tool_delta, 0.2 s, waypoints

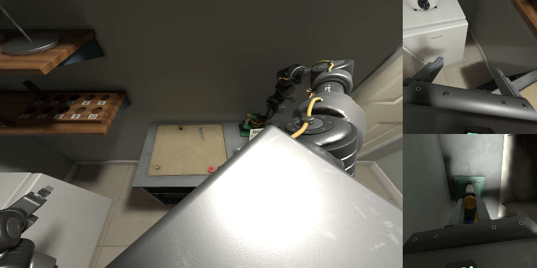R 443 638 617, 0 100 -1, 20 0 -98, 25. L -546 474 67, -61 69 38, 54 0 84, 110. Base. Head -41 54. Camera 811, 0 81 59, 100 0 0

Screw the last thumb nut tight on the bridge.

R500499500501500557490 L500499500500500499500 B500500501 E502500
